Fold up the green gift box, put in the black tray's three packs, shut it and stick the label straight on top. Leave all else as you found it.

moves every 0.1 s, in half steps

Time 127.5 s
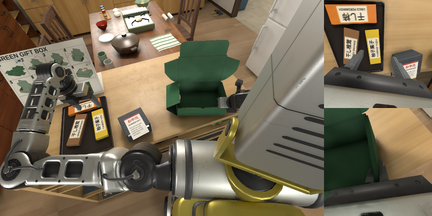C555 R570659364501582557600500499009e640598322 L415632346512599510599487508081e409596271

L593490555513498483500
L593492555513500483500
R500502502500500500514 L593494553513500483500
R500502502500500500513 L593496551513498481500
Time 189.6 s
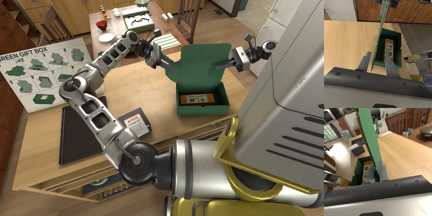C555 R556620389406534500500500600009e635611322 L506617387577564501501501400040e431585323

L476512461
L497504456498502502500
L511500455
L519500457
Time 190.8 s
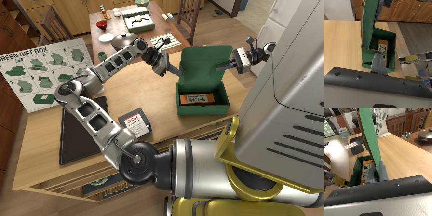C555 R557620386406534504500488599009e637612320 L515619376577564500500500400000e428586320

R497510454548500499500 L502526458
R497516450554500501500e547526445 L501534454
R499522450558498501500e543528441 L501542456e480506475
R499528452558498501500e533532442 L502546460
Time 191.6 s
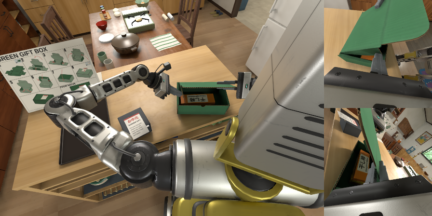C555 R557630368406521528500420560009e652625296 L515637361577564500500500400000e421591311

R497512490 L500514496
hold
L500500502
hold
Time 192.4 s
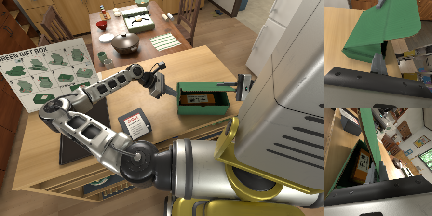C555 R557631367406520528499418557009e652627295 L508633360577564501501500400000e419591307

L450428501498500506500
L476414499497502520500
L512414501494504532500e526446541
L550430505493504543500
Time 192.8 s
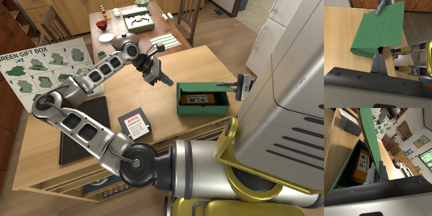C555 R556631367406520528499418557009e651627295 L506615361565576497499497400000e419584308

L576452505493504547540
L592478505493504547540
L596498504493504547540e625430587
L598512502493504547540
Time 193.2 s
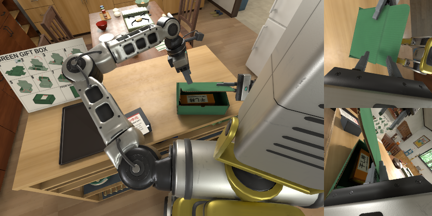C555 R556631367406520528500418558009e651627295 L525611362534594491498491400063e441569328

L598520500493502547533
L598528500493502547500
L590526501494504540500e656482529
L574522498498504526500
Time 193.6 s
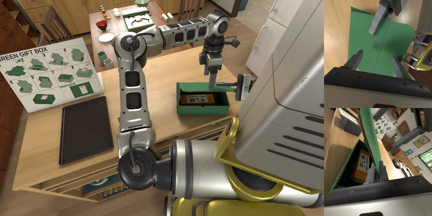C555 R556631367406520528500418558009e651627295 L545617362503599485500485401082e475562339

L550520495501502512500
L523524487
L507526484
L501532484
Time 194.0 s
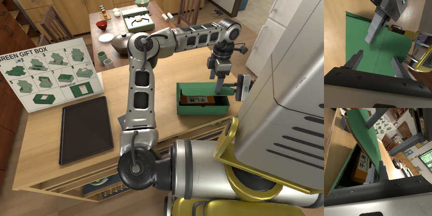C555 R556631367406520527499418557009e651627295 L550621359500599486500486401081e484564340

L501536488
L502540494
L500538500504500500495e498508502
L500534506514500499500e496500500
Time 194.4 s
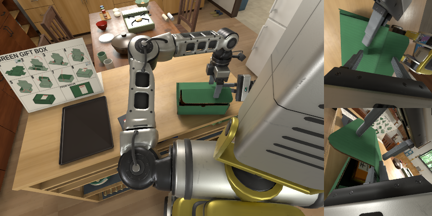C555 R556632367406521527498418557009e651627295 L550628359500599487500487401082e483566341

L500528508524500499486e492490496
L501522510530500498500e492480492
R500494500 L499518510534500500477
R500496500502502504500 L499518510536500500500
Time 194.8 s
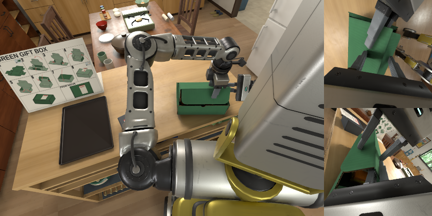C555 R556632367406520527499418557009e651627295 L550631361500600509500509400059e482562339

R500500498506502502500 L498516508534500500490
R500502496506500502500 L498516508532500500500
R500504496510500501500 L498516504530500500496
R500508492514500501500 L498518502526500500500
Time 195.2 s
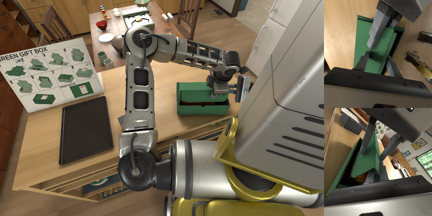C555 R556633367406518529499414552009e651629293 L550634362500595532500532405049e482558337

R500510492516500501500 L498520500522500501500
R499512490516500501500 L498522498520500501500
R499514490518498503500 L498522496518500501503e518490495
R499514490518498503500 L498522494514500499500e520492495
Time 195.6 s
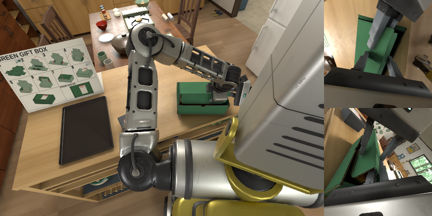C555 R557636365406514532499408540009e650632290 L550638361500590545500545410052e485556336

R500512492514498501500 L500518496508500500500e512498499
L498510498504500500500
L498504500
hold
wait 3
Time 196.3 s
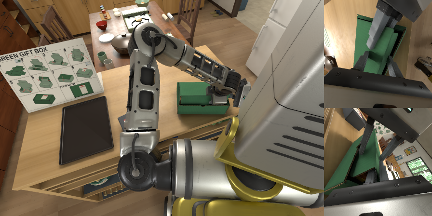C555 R557637365406513532499407536009e650634288 L550639360500588547500547412053e487555336

L499502490488500501517
L499502482478500501500
L499502488484500499500
R500500498500500502526 L500500494
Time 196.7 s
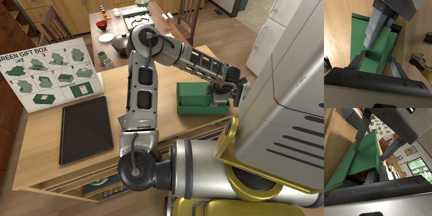C555 R556637364406513532499407536009e650634288 L550639358500592538500538408070e485557337

L500500496498500500500
hold
hold
R502500502500500500510
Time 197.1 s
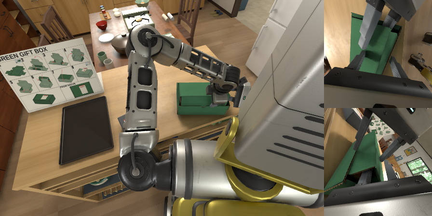C555 R557637364406513532500407536035e650634288 L550639358500593538500538407070e485557337

R520498501e510492493
R544494499e519486483
R570490500e524482471
R582488499e524480469
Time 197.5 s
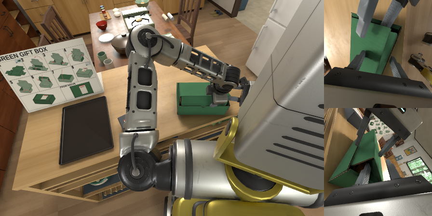C555 R565636364406513532499407536045e653632284 L550639358500593538500538407070e485557337

R574490500e520484473 L500502500
R556492501e511494479 L500502500496500500500
R530496500 L500508496482500501500
L500514492466500500500
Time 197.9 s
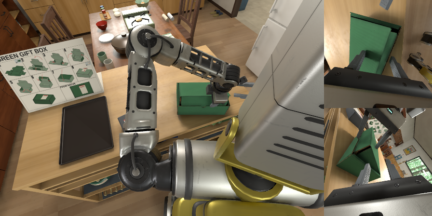C555 R578634364406513532499407536045e656630280 L550640357500594533500533406070e484558337

L499516490458500500500
L500516492458500500500
L500516494458500498500
L500516498462500498500
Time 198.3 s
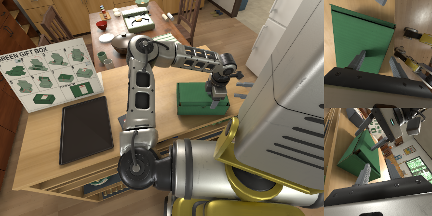C555 R578634364406513532500407536045e656630280 L550643355500600503500503400070e482567341

L500514500470500500500e507532510
L500512500478500501500e508520506
L500510500488500501500
L500510502
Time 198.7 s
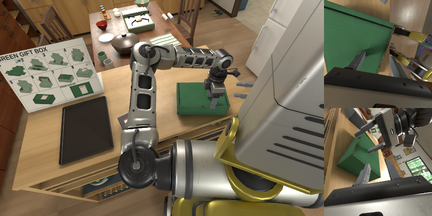C555 R578634364406513532500407536045e656630280 L550645355500599487500487401069e483572342

hold
hold
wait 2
R502500502
R502502502
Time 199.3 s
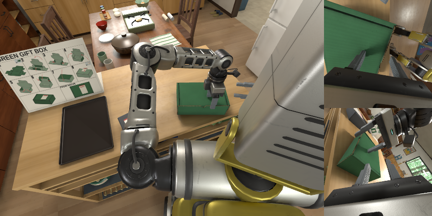C555 R578634364406513532500407536045e656630280 L550645355500599487500487401069e483572342

hold
R500502502
hold
R500500502
R500500502498502500515 L500502500498500498491
R500496502488508493500 L500482500502500496500
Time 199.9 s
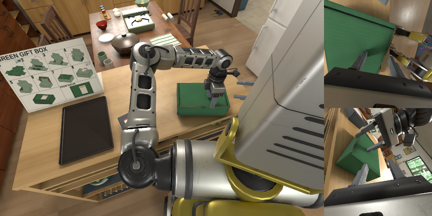C555 R578634365406514533500407538060e656630280 L550645355500599487500487401060e483572342

R500490500477514481500 L498456500506498494500
R500484498466520474500 L488432503510498491500
R500484498460526470500 L476426503509498489500e453456483
R500484498458528468500 L460434506511498489500
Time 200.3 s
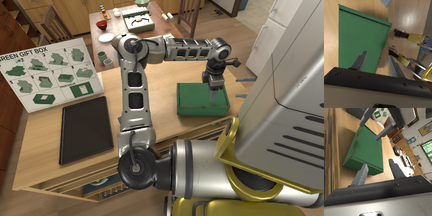C555 R578631364418541540490421560060e662616282 L547630356507600494501494400060e476565340

R500484500456528467500 L438454510511498489500
R500484500454530467500 L419470513511500489500
R498482502452532463500 L405482518511500487500
R498480500450534461500 L399488518513498487500e387508451
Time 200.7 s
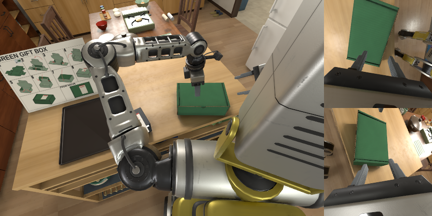C555 R577627364442573536489449585060e660607294 L528624359516599504501503400060e455563334

R498480496448536461500 L395492516513498487500e390514440
R498482492450534461500 L401494516513498487500e398524438
R496486492458528466500 L417496513511498489500
R496492492469520476500 L438498510508498494500
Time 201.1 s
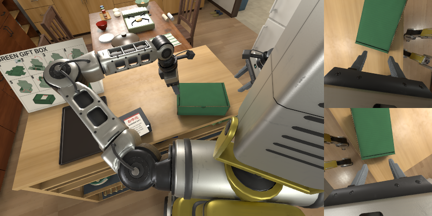C555 R577623363471594518501482598060e649599313 L509623362525596513504513401060e433568320

R498498494483510487500 L470498506504500498500
R500498498494504496500 L492500502
hold
hold
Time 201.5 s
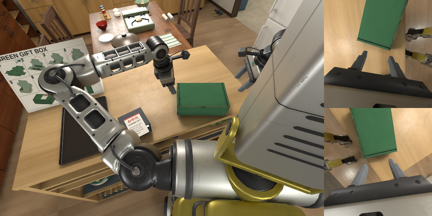C555 R577623362475596514504487599060e646597317 L506623362526596514503514401060e430569318

hold
hold
R500502500 B497500504
B491500516
L500498498 B481499533
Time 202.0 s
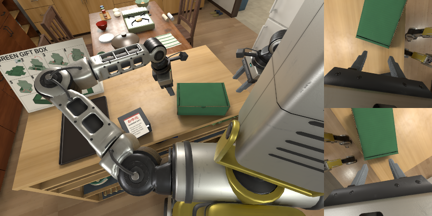C555 R573623361474596513501487599060e644597317 L503623359525596515507513401060e429569314

R496498498 L498498496 B473499548
R496498496500498500500 L498498496 B466498559
B462498566
B460498569
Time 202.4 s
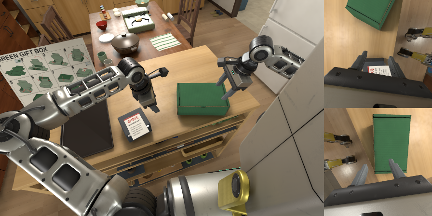C555 R553623351472596508482487597060e632598321 L485623335522596519524514404060e420569281

L500500498500498500500 B461498568
R500500502 B464498563
B470498553
R502500502 B477499540
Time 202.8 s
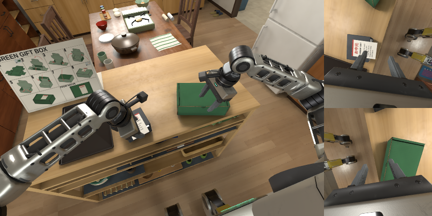C555 R536623337471596503465487593060e618598321 L471623309518596523542514410060e418570242

B486499525
L500500504 B494500510
R502502502 L502500504500502500500
hold
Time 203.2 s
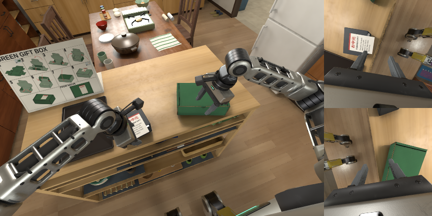C555 R534623334471596502462487592060e615597321 L470623305518596524544514411060e418569233

R500500500
L500500500
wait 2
R502500504500502500530 L498500500500500502480
R513500519498506500500 L492502506505496510500
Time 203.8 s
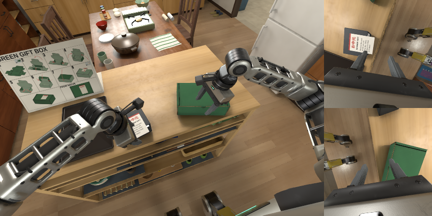C555 R534623335471596502463487592077e616598321 L470623306517596524544514411059e418569234

R524500539496512502500 L491506515511492521500
R538500560492520504500 L513524521518488537500
R549500575490526505500 L533542524523484547500
R553500581490528503500 L531550516520484541500
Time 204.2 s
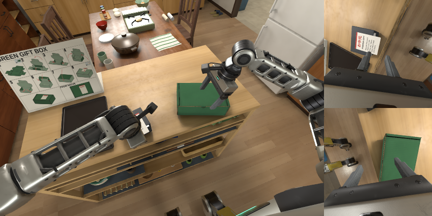C555 R541623347469595501476491597090e620598319 L472628310491593535545535418040e424565243

R553500583492528502500 L512546505514490529500
R549498581492528504500 L500528500509494514500
R549498579492528504500
R544500566494522502500 L500500500500500500500
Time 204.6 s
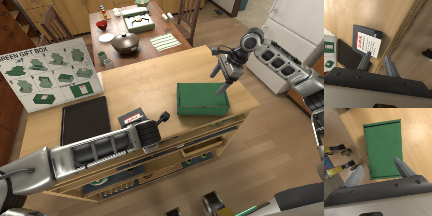C555 R552623364466594501497498600090e621597319 L473634310477588541544547424040e428564250

R531500548496516500500
R516500527498510500500
hold
hold
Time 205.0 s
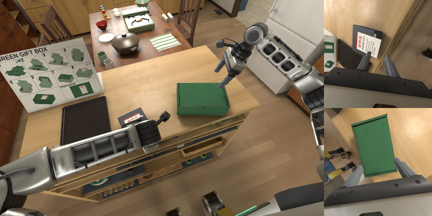C555 R557623371466594502505500600090e620597319 L474634310477588541544547423040e428564250

hold
L500510500508500506510
L500522498521500513500
L500534498531500518500e516512529
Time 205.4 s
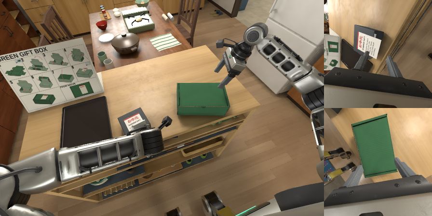C555 R557623371466594502505500600090e620597319 L473637310472582550540557429050e429565252

L500538502537500520500
L495534512539500522500
L489524523539500522500
L484512531527500514500
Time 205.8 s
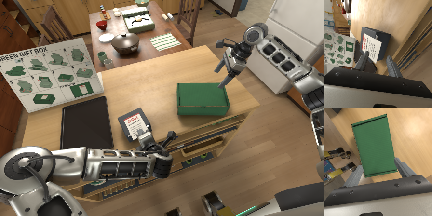C555 R557623371466594502505500600090e620597319 L472644313461560569530580448050e434571261

L482502535512500505500
L482498531e485514489
L487496523e485516489
L493498512e494510494
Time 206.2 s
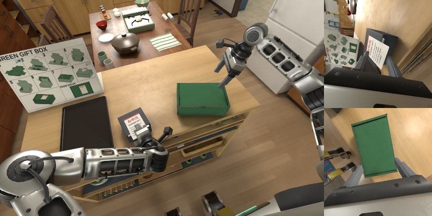C555 R557623371466594502505500600090e620597319 L469644319460558571529582450050e432575261

L498498504500502502460
L500500500500500502460
L500500500500500500467
hold
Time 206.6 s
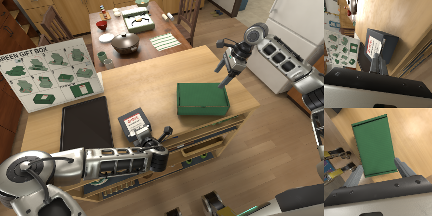C555 R557623371466594502505500600090e620597319 L469643319459557571528582450000e432575260

hold
hold
L500492498
L502478496
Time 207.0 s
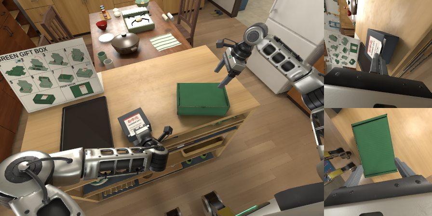C555 R557623371466594502505500600090e620597319 L469642319460557571528582450000e432575260

L506464492
L507454488
L507450488
L509448489
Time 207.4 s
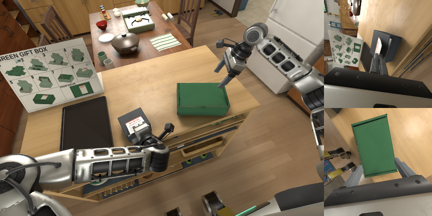C555 R557623371466594502505500600090e620597319 L470632317460558571528582450000e431570257

L524436495e514458495
L540430506e526452506
L556446535500506500500e542466526
L566472562500514500500e546486539
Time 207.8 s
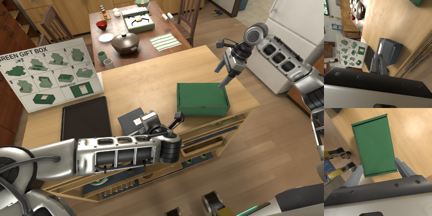C555 R557623371466594502505500600090e620597319 L480620321462558572527582449000e436561258

L571490578500520500500e549500545
L571496580500522500500e545506541
L571498582502524500500e542510540
L571500582502524500500e542514538
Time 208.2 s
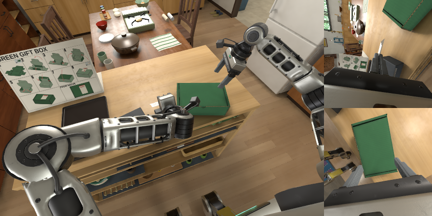C555 R557623371466594502505500600090e620597319 L495619339474557578518582445000e446562268

L571502580500524500500e542516536
L571502580500524500500e544518533
L573502578502526500500e548518533
L576502574502526500500
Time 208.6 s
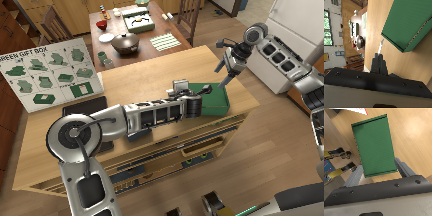C555 R557623371466594502505500600090e620597319 L511619356488558581508582443000e456565275

L582504567500524500500
L590506559500524500500
L596508538502522500500
L597510520502518500500e567516520
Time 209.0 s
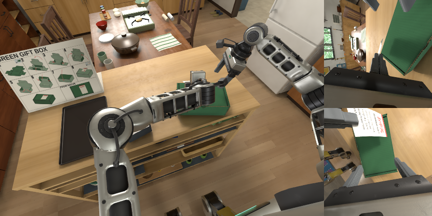C555 R557623371466594502505500600090e620597319 L530620366501558582499582442000e469571282

L585510507
L564508498
L536504496
hold
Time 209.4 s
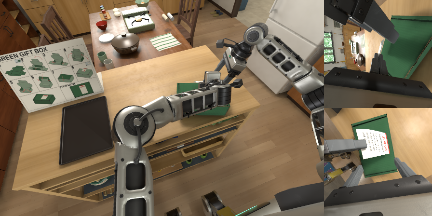C555 R557623371466594502505500600090e620597319 L542622366503557582497582443000e480573284

hold
hold
R500500500500500500460 L500520500500502498500
R500500500500500500460 L500538498
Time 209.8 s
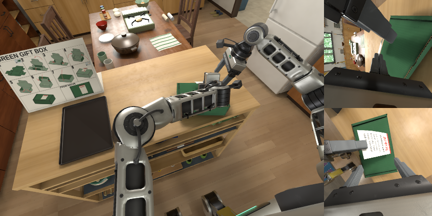C555 R557623371466594502505500600073e620597319 L542624366504557582498582443000e480574285

R500500500500500500460 L500538498500500500500
R500500500500500500460 L500526498
R502500500500500500460 L500518492
R498502502500500500481 L499518486
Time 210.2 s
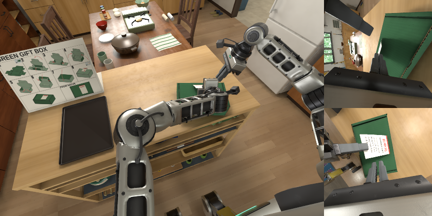C555 R557623371466594502505500600000e620597319 L542630365504557582498582443000e480577285

R483512513500500496500 L499518484
R465528526500500492500 L499522484e498502500
R450552527499500488500 L497524486
R443572519499500484500 L499524488
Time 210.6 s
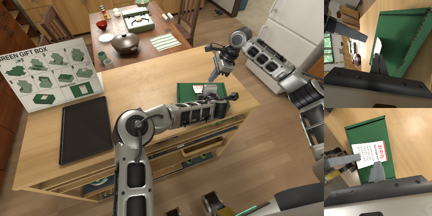C555 R548631375473596501505500600000e611597322 L541635362504557582498582443000e479578285

R450570507499500484500e447508511 L499526488
R464554500501500490500e466510506 L499526490
R484528499502500496500e484508503 L502526492
R496514498 L502524494
